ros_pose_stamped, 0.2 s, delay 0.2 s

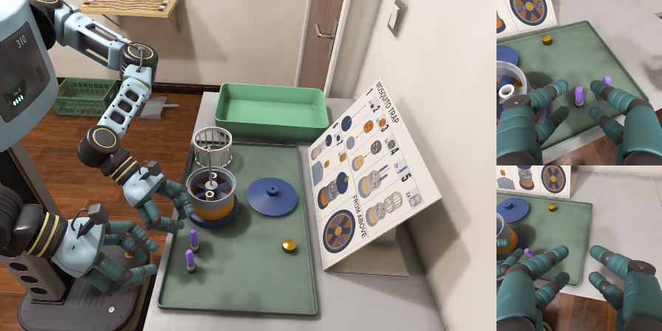R 464 -362 183, 75 15 -64, 19 -98 0, 24, tips 19 -20 131, 19 20 131, -19 20 131, -19 -20 131. L 486 -209 103, 74 -30 -61, -37 -93 0, 24, tips 19 20 131, 19 -21 131, -19 -20 131, -19 20 131. Base. Camera 629 -642 673, -1 73 -68, 100 4 4
right_pose: {position: {x: 0.4639, y: -0.3620, z: 0.1828}, orientation: {x: -0.903, y: -0.086, z: -0.420, w: 0.041}}
right_gripper: {position: 0.0236}
right_thumb: {thumb_x: 0.0186, thumb_y: -0.0197, thumb_z: 0.1309}
right_index: {index_x: 0.0186, index_y: 0.0201, index_z: 0.1308}
right_middle: {middle_x: -0.0186, middle_y: 0.0195, middle_z: 0.1308}
right_ring: {ring_x: -0.0186, ring_y: -0.0202, ring_z: 0.1309}
left_pose: {position: {x: 0.4856, y: -0.2090, z: 0.1032}, orientation: {x: 0.880, y: -0.171, z: 0.435, w: 0.084}}
left_gripper: {position: 0.0244}
left_thumb: {thumb_x: 0.0186, thumb_y: 0.0201, thumb_z: 0.1309}
left_index: {index_x: 0.0186, index_y: -0.0205, index_z: 0.1312}
left_middle: {middle_x: -0.0186, middle_y: -0.0203, middle_z: 0.1311}
left_ring: {ring_x: -0.0186, ring_y: 0.0204, ring_z: 0.1312}
base: {forward: 0.0000, left: 0.0000, turn_left: 0.000}

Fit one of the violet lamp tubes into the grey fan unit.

right_pose: {position: {x: 0.4638, y: -0.3613, z: 0.1830}, orientation: {x: -0.903, y: -0.086, z: -0.420, w: 0.041}}
right_gripper: {position: 0.0248}
right_thumb: {thumb_x: 0.0186, thumb_y: -0.0203, thumb_z: 0.1312}
right_index: {index_x: 0.0186, index_y: 0.0207, index_z: 0.1312}
right_middle: {middle_x: -0.0186, middle_y: 0.0206, middle_z: 0.1312}
right_ring: {ring_x: -0.0186, ring_y: -0.0207, ring_z: 0.1313}
left_pose: {position: {x: 0.4906, y: -0.2107, z: 0.0926}, orientation: {x: 0.880, y: -0.171, z: 0.435, w: 0.084}}
left_gripper: {position: 0.0249}
left_thumb: {thumb_x: 0.0186, thumb_y: 0.0203, thumb_z: 0.1310}
left_index: {index_x: 0.0186, index_y: -0.0208, index_z: 0.1313}
left_middle: {middle_x: -0.0186, middle_y: -0.0205, middle_z: 0.1313}
left_ring: {ring_x: -0.0186, ring_y: 0.0206, ring_z: 0.1313}
